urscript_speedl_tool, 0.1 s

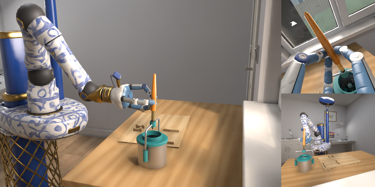R 34 275 941, 92 4 -40, -26 81 -52, 15, tips 0 -11 146, 20 12 150, -10 7 146. Base. Camera 496, -1 26 97, 100 2 0

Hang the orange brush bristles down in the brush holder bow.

speedl(in_tool([-0.014, 0.024, -0.002, 0.00, 0.00, 0.00]), a=5)
rq_move(255)
set_thumb([0.000, 0.000, 0.000])
set_index([0.000, 0.000, 0.000])
set_middle([0.000, 0.000, 0.000])
set_base([0.000, 0.000, 0.00])
